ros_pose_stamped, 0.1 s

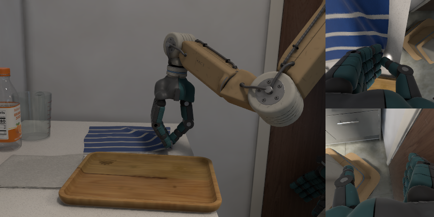R 230 -226 621, 51 41 -75, 61 -80 -3, 156, tips 0 -96 181, 43 93 184, 14 93 184, -14 93 184, -43 93 184. L 474 378 961, 9 3 -100, -69 -72 -8, 0, tips 0 14 181, 43 -6 184, 14 -6 184, -14 -6 184, -43 -6 184. Camera -154 1108 1245, 65 -73 -21, -74 -67 3
right_pose: {position: {x: 0.2304, y: -0.2263, z: 0.6212}, orientation: {x: -0.889, y: -0.295, z: -0.327, w: 0.125}}
right_gripper: {position: 0.1564}
right_thumb: {thumb_x: 0.0000, thumb_y: -0.0958, thumb_z: 0.1806}
right_index: {index_x: 0.0427, index_y: 0.0929, index_z: 0.1837}
right_middle: {middle_x: 0.0142, middle_y: 0.0929, middle_z: 0.1837}
right_ring: {ring_x: -0.0142, ring_y: 0.0929, ring_z: 0.1837}
right_little: {little_x: -0.0427, little_y: 0.0929, little_z: 0.1837}
left_pose: {position: {x: 0.4740, y: 0.3784, z: 0.9608}, orientation: {x: -0.926, y: 0.374, z: -0.035, w: 0.029}}
left_gripper: {position: 0.0000}
left_thumb: {thumb_x: 0.0000, thumb_y: 0.0142, thumb_z: 0.1805}
left_index: {index_x: 0.0427, index_y: -0.0057, index_z: 0.1842}
left_middle: {middle_x: 0.0142, middle_y: -0.0057, middle_z: 0.1843}
left_ring: {ring_x: -0.0142, ring_y: -0.0057, ring_z: 0.1843}
left_little: {little_x: -0.0427, little_y: -0.0056, little_z: 0.1842}

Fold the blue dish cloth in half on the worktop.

right_pose: {position: {x: 0.2302, y: -0.2263, z: 0.6212}, orientation: {x: -0.889, y: -0.295, z: -0.328, w: 0.125}}
left_pose: {position: {x: 0.4751, y: 0.3810, z: 0.9645}, orientation: {x: -0.926, y: 0.374, z: -0.039, w: 0.034}}
left_thumb: {thumb_x: 0.0000, thumb_y: 0.0021, thumb_z: 0.1755}
left_index: {index_x: 0.0427, index_y: 0.0013, index_z: 0.1812}
left_middle: {middle_x: 0.0142, middle_y: 0.0013, middle_z: 0.1812}
left_ring: {ring_x: -0.0142, ring_y: 0.0012, ring_z: 0.1812}
left_little: {little_x: -0.0427, little_y: 0.0014, little_z: 0.1811}
